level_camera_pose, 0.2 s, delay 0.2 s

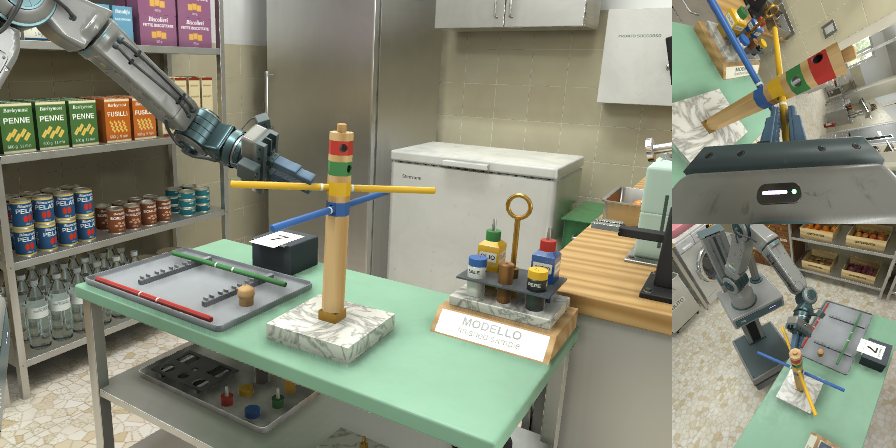R -46 197 1005, 88 33 -33, 12 -85 -52, 11. Base. Camera 482, 1 26 97, 100 -2 0
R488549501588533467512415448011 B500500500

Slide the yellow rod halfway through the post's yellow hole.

R489549501589532467511415448008
